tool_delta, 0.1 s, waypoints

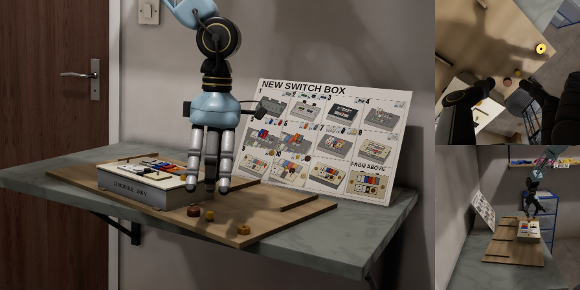R 2 278 1029, -1 100 -3, -7 -3 -100, 50, tips 0 -38 176, 30 122 160, 0 35 178, -30 122 159. Camera 374, 1 20 98, 100 -4 0

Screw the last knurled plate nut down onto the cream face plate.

R516520506500501464501t500500500i500504497m500500500r500503497
